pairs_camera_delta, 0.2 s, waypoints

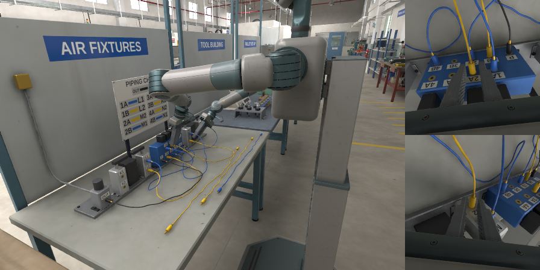R -50 16 1555, -58 81 -13, -36 -39 -84, 20. L -163 39 1339, -24 85 48, -46 33 -82, 26. Base. Camera 1448, -5 -94 -35

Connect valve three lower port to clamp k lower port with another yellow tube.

R: position x=+35 y=-43 z=+4 rotation rx=+0.0 ry=+1.3 rz=-0.1 grip=+5 | L: position x=+8 y=-4 z=-47 rotation rx=-0.4 ry=-5.9 rz=-2.2 | base forward=+0 left=+0 turn_left=+0.0
